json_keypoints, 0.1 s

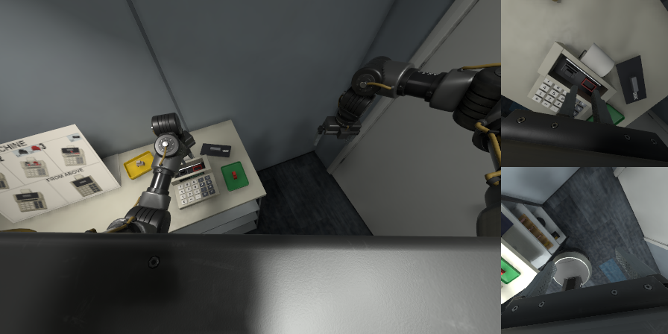R 560 -311 991, 0 0 -100, 0 -100 0, 110. L 519 270 923, 1 0 -100, 75 -67 0, 27. Camera 115 1 1603, 48 1 -88, 1 -100 0
{"right": {"points": [560.3, -310.6, 1110.8, 560.2, -245.5, 990.8, 560.2, -375.5, 990.7]}, "left": {"points": [518.7, 269.5, 1042.6, 536.9, 254.0, 922.7, 502.0, 285.1, 922.5]}}

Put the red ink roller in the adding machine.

{"right": {"points": [560.1, -310.8, 1110.8, 560.1, -245.7, 990.8, 560.1, -375.7, 990.7]}, "left": {"points": [511.5, 213.5, 1040.5, 527.1, 193.5, 920.6, 497.3, 233.4, 920.4]}}
